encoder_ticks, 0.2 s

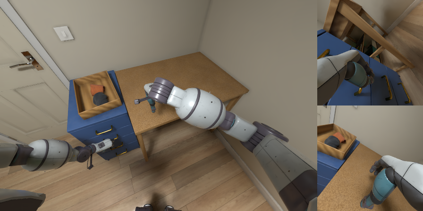R joints 62 26 -64 120 20 -87 54, 603 76 963, 9 3 -100, 94 32 10, 99, tips 21 -2 153, 30 117 155, 5 117 155. L joints 60 61 -115 84 -88 -25 133, 477 416 538, 34 10 -93, -61 78 -14, 0, tips 21 -50 153, 30 -65 155, 6 -64 153. Torso joints 525. Base. Head 3 52. Camera 155 4 1494, 62 4 -78, 6 -100 0
2753,2345,1319,3412,2278,1063,2665,99,21,-2,153,30,117,155,5,117,155,2733,2743,742,3003,1041,1768,3565,0,21,-50,153,30,-65,155,6,-64,153,525,0,0,2048,2087,2636

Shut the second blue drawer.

2753,2344,1319,3413,2278,1063,2665,99,21,-2,153,30,117,155,5,118,155,2728,2748,747,3011,1061,1765,3545,0,22,-53,152,30,-63,154,6,-63,153,526,0,0,2048,2087,2635
